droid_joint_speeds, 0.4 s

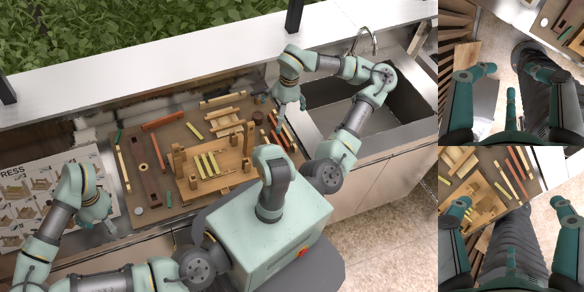R joints 124 72 -97 127 -111 128 1, 330 -338 303, -1 3 -100, -98 -19 0, 141, tips 0 -78 146, 68 39 147, -68 39 147. L joints 122 72 -94 128 -112 131 -38, 324 337 308, 0 -1 -100, 65 -76 0, 56, tips 0 35 147, 31 -18 147, -31 -18 147. Torso joints 404. Base. Camera -245 350 1352, 46 -34 -82, -59 -81 0

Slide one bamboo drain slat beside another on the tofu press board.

[-0.58, 0.10, 0.06, 0.06, 0.15, -0.72, 0.88, 0.01, 0.000, 0.000, 0.000, 0.000, 0.000, 0.000, 0.000, 0.000, 0.000, 0.00, 0.00, 0.00, 0.00, 0.00, 0.00, 0.00, 0.61, 0.000, 0.000, 0.000, 0.000, 0.000, 0.000, 0.000, 0.000, 0.000, 0.000, 0.000, 0.000, 0.000]
